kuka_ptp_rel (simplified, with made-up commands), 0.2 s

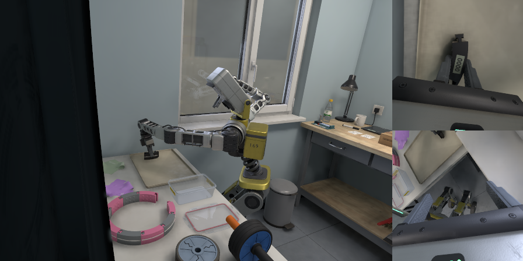R joints 57 119 -7 130 -33 82 17, 240 -267 329, 38 40 -83, 37 -89 -26, 110. L joints 87 6 -91 40 -79 89 -101, 565 54 37, -15 -15 -98, -70 71 0, 26. Torso joints 300. Base. Camera -124 1368 705, 27 -91 -32, -95 -31 6

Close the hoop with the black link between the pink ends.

R: PTP_REL {A1 -0.05, A2 0.01, A3 0.08, A4 0.01, A5 0.02, A6 -0.01, A7 0.03}
L: PTP_REL {A1 2.62, A2 1.98, A3 0.91, A4 3.33, A5 0.90, A6 2.18, A7 3.07}
L: GRIP(15.7)
